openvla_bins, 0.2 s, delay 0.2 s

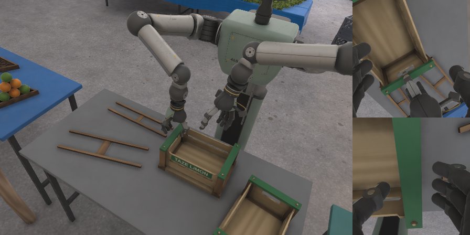R -6 63 1180, -7 72 69, -87 -38 31, 53, tips 0 -36 144, 23 35 147, 0 34 147, -23 34 146. L 148 28 1011, -36 79 50, -76 7 -65, 99, tips 0 59 145, 23 -57 147, 0 -57 147, -23 -57 147. Base. Camera 1827, 6 -72 -69

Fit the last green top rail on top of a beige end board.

141 111 113 128 128 128 109 128 128 128 128 128 128 128 128 128 128 128 128 128 128 128 128 128 128 202 128 128 128 128 128 128 128 128 128 128 128 128 128 128 128
